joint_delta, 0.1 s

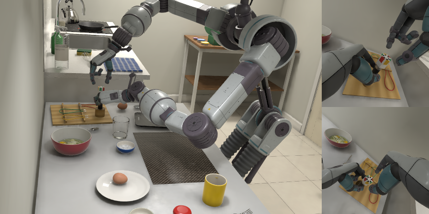R joints 128 52 -122 111 58 -43 60, 737 -196 200, -1 0 -100, 96 28 0, 31, tips 22 22 154, 21 93 155, 9 54 93. L joints 64 23 -71 101 -3 -51 126, 731 -178 93, 29 -77 -57, -94 -35 0, 8, tips 21 -37 153, 24 -76 154, 9 -55 82. Torso joints 481. Base. Camera 853 1611 808, -23 -90 -37, -97 20 11

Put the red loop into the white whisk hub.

R505507497489539527433501t501500500i500500500m500500499 L498500500499499502501492t500496499i501505499m500500499 T501 B500500500
